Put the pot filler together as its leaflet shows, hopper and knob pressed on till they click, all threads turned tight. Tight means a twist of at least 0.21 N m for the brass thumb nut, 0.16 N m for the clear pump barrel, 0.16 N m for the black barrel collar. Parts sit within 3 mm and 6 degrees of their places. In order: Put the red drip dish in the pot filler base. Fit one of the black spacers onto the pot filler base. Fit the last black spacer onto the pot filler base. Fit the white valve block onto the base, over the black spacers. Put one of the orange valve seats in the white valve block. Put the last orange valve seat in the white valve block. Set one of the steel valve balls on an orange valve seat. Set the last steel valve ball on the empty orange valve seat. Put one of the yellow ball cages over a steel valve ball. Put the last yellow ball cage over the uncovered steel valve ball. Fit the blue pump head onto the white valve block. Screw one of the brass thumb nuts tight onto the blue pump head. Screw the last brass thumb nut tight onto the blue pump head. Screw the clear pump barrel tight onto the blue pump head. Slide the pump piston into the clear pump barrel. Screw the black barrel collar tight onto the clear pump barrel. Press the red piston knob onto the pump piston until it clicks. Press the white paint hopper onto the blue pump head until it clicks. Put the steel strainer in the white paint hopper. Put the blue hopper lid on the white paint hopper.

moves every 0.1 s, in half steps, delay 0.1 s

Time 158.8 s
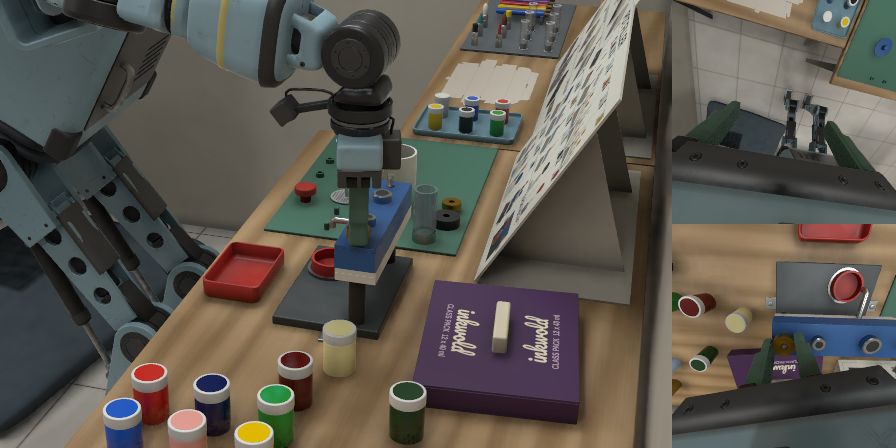C527 R503645532499600500501500600027e434582564 L502590739500600499475499403110e493566810

R499500501500452500508
R500500500500424500500
R500500500500402500500
R500500500500392500500
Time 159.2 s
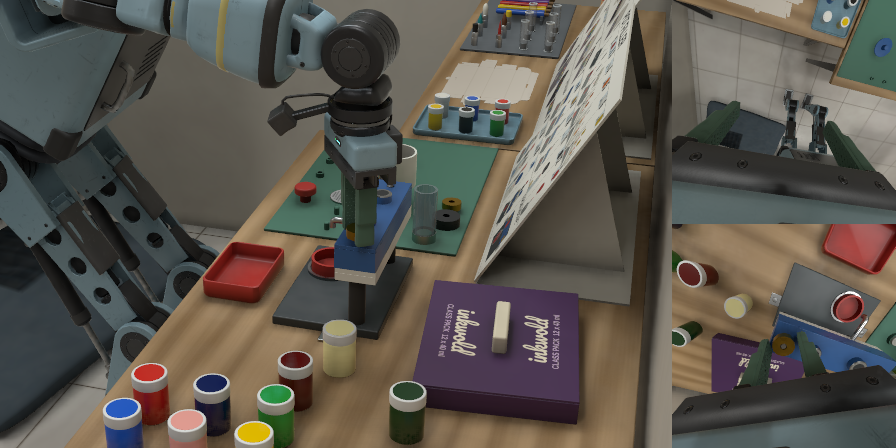C527 R503645533499600500460500592035e434583564 L502590739500600499475499403110e493566810

R500500500500392500500e500500500
R500500500500390500500
R500500500500390500500
R500502500500392500500
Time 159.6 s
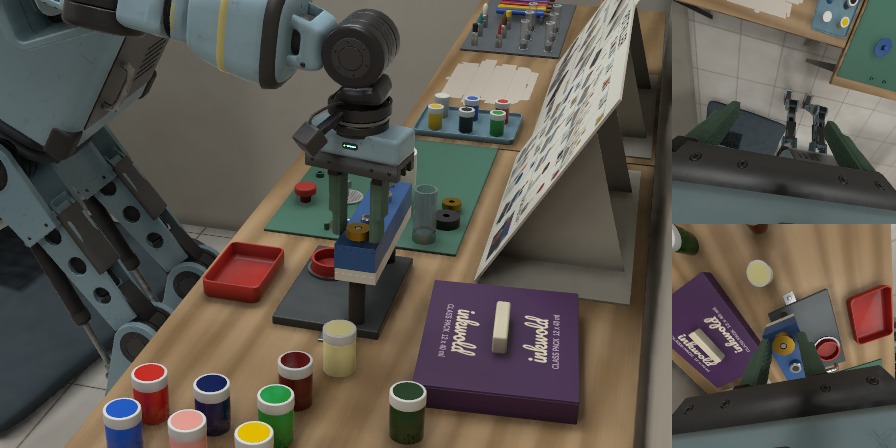C527 R503645533499600500406499535035e434584564 L502590739500600499475499403110e493566810

R501500499500390500500
R500500500500390500500
R500500500500390500500e499498501
R500500500500392500500
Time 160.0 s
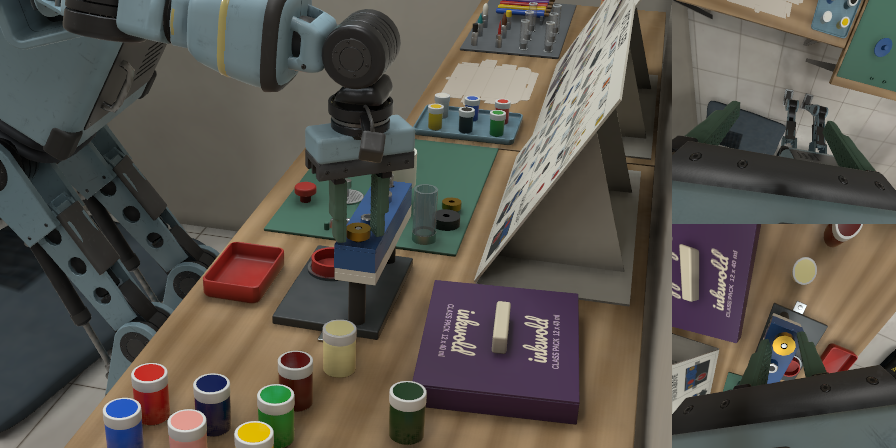C527 R503645533499600500410499456035e434585563 L502590739500600499475499403110e493566810

R500498500500390500500
R500500500501390499500
R500500500500390500500
R500500500500392500500
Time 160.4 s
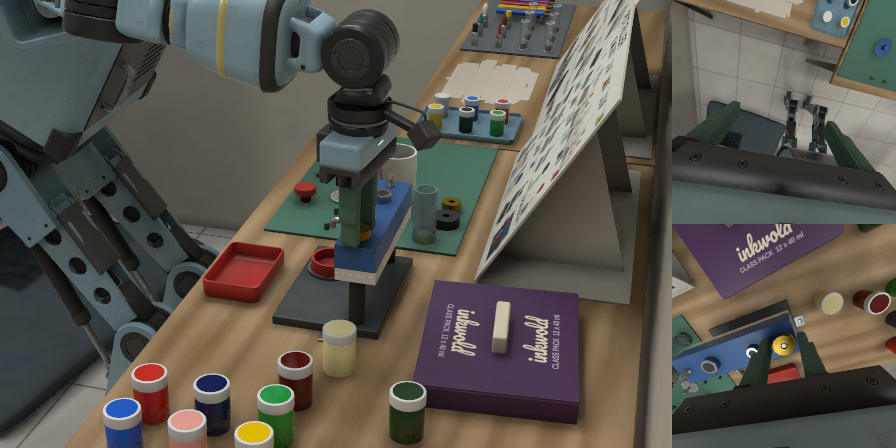C527 R503645533499600500470500405035e433586563 L502590739500600499475499403110e493566810

R500500500500390500500
R500500500500390500500e499500501
R500500500500390500500
R500500500500392500500
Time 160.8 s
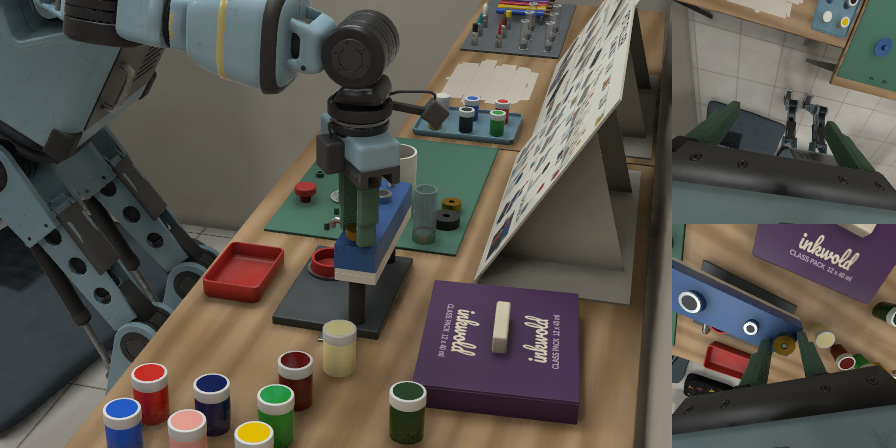C527 R503645533499600500549501413035e433587563 L502590739500600499475499403110e493566810

R500502500500392500500
R500500500500390500500
R500500500500390500500e499500499
R500500500500392500500
